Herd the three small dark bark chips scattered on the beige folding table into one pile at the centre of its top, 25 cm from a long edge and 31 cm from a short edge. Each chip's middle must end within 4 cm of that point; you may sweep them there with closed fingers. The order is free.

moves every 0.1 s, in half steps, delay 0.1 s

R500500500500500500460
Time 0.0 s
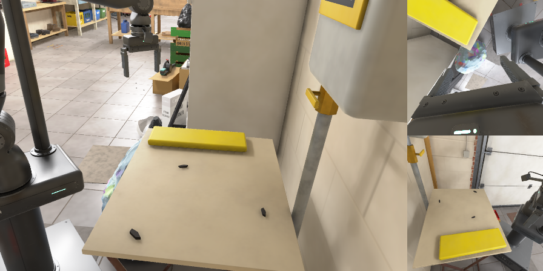C528 R449581513501600500424501435110e363511463

R507508492500494500460
R515518481500484500460
R524530468500472500500
R528538461500464500460
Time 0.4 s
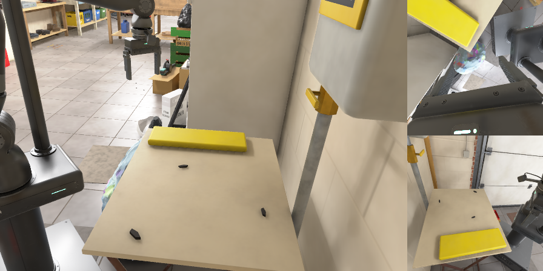C528 R451583510501600500429501429100e364511463

R533544456500462500460
R533546456500462500460
R533546456500462500460
R532546458500462500460
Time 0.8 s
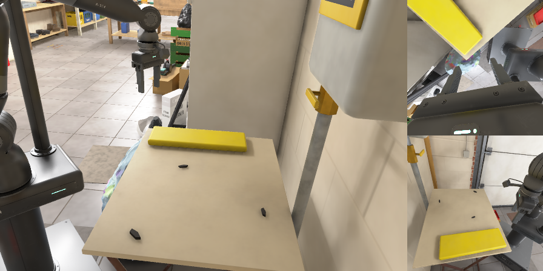C528 R458592502501600501450501413064e368512462

R532546458500462500460
R532546458500462500460
R531546460500462500460
R531550460500462500500
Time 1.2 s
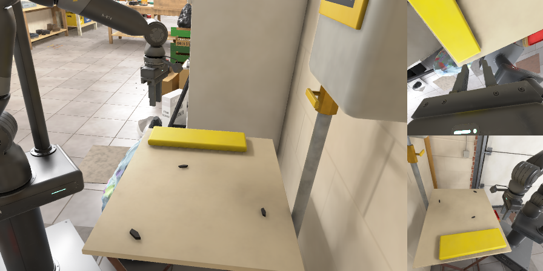C528 R464601493500600501475501403028e373513462

R531550460500462500500
R531550460500460500500
R528548461500460500500
R528550461500462500500
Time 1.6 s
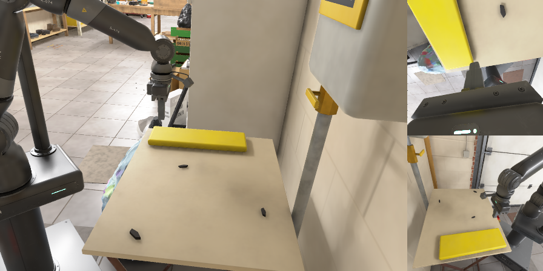C528 R471611485500600501502501400000e380515462

R530550462498462499500
R530552462498462499500
R529550463500462500500
R528550461500462500500
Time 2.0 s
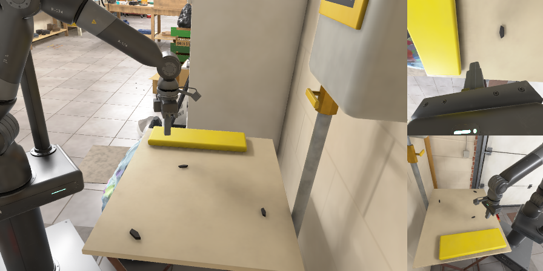C528 R476622477500600500529500404000e388518460

R530552462500462500500e541520492
R529552463501462498500e541520492
R525548466500464500500
R523542467500468500500
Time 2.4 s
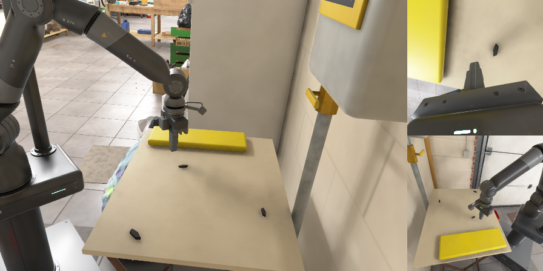C528 R482632469500600500553500415000e397522458

R516528479500478500500
R507514490
hold
hold
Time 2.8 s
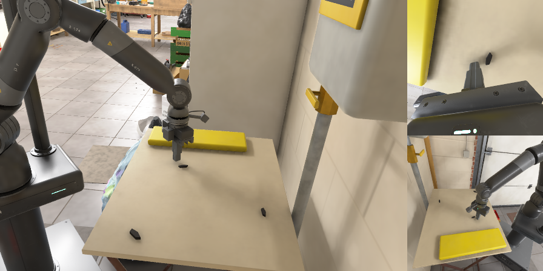C528 R485637466500600500564500423000e402525456

hold
R499500502500498500500
R501504503500494500500
R504508505500488500500
R504510505500486500500
R504510505500488500500
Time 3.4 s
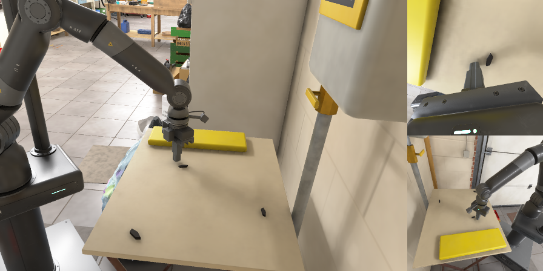C528 R485638466500600500567500425000e402525456

R501512503
R502512501
R500512500
R500500500
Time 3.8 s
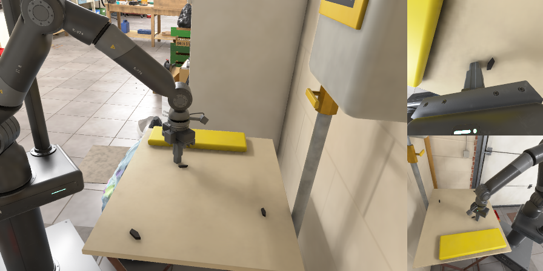C528 R486640467500600500571500429000e404526456

hold
hold
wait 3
R506498489500508500500
R511498479500516500500
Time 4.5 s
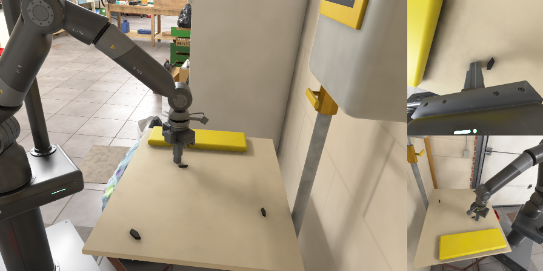C528 R486640466500600500571500429000e404526456

R518498471500510500500
R521498475500496500500
R518500476500480500500
R515500481500470500500
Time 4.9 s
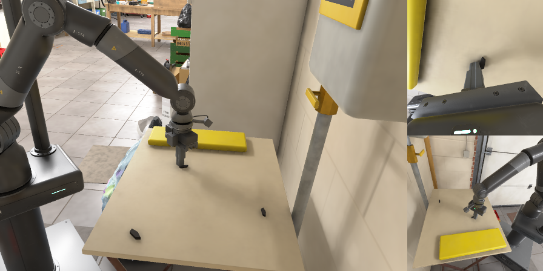C528 R489639462500600500567500426000e405527454

R522500476500468500500
R534500471500474500500
R545500463500484500500
R550500466
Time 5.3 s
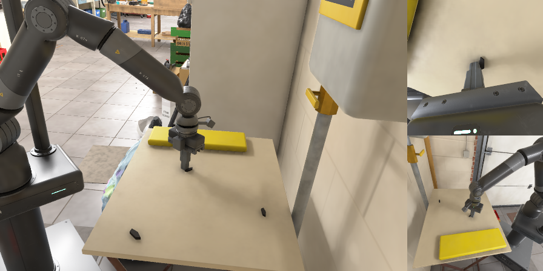C528 R494640456500600500580500440000e409529451

R544500469
R532500479
R517500489
R506500497
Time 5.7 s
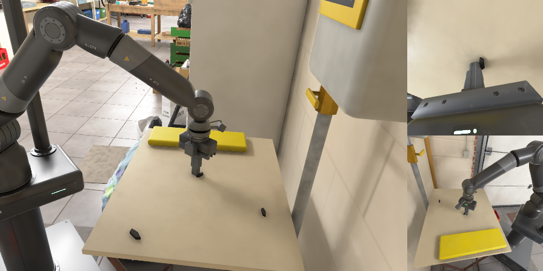C528 R502639450499600500582500443000e414534448

hold
hold
R500480500501506498500
R505464496502512496500
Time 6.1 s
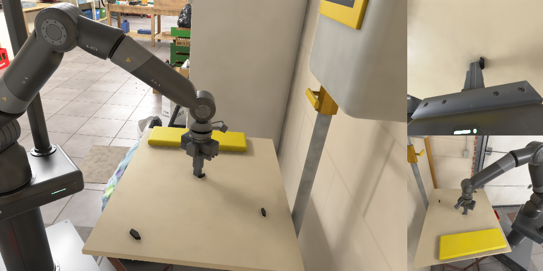C528 R503639450500600500582500443000e415534447

R524462481505524496500
R543476467505532496500
R558488456505538496500
R562494454505538496500
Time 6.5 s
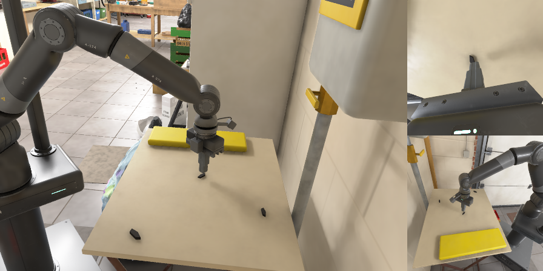C528 R509633445503600502571500429000e415534446

R562500452506538494500
R561500451504536493500
R561500451504536493500
R562500454502536492500
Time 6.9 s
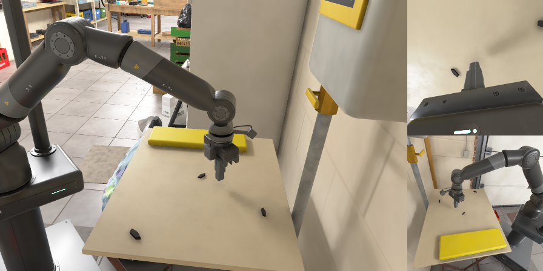C528 R521632435507600504550500413000e422541443

R562500454502538492500
R562500454502538492500
R561500451502538492500
R562500452500536491500
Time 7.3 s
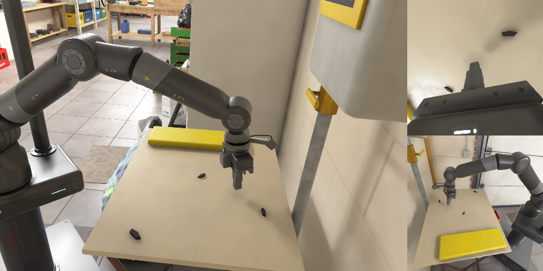C528 R534632426513599504525501403000e429550440

R562504454500536491500
R562508454500538491500
R560510453500538491500
R559508455499536493500
